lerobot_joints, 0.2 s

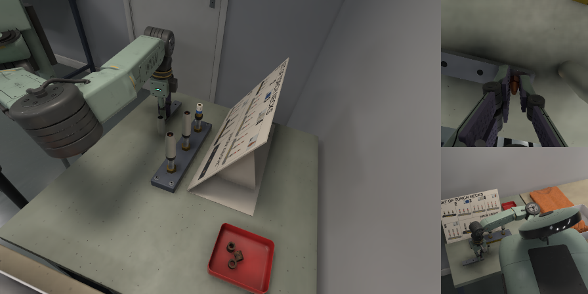R joints 17 103 -81 127 -74 89 -94, 471 283 34, 0 0 -100, 43 -90 -1, 10. Torso joints 618. Base. Camera 899 -192 526, -26 65 -71, 86 49 14
{"j1.pos": 16.5, "j2.pos": 103.2, "j3.pos": -80.9, "j4.pos": 126.8, "j5.pos": -73.9, "j6.pos": 89.0, "j7.pos": -94.0, "grip.pos": 9, "t1.pos": 618.4, "forward.pos": 0.0, "left.pos": 0.0, "turn_left.pos": 0.0}

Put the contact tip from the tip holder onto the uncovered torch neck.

{"j1.pos": 16.7, "j2.pos": 104.1, "j3.pos": -79.0, "j4.pos": 125.9, "j5.pos": -72.1, "j6.pos": 90.1, "j7.pos": -94.6, "grip.pos": 0, "t1.pos": 618.4, "forward.pos": -0.1, "left.pos": 0.0, "turn_left.pos": 0.0}
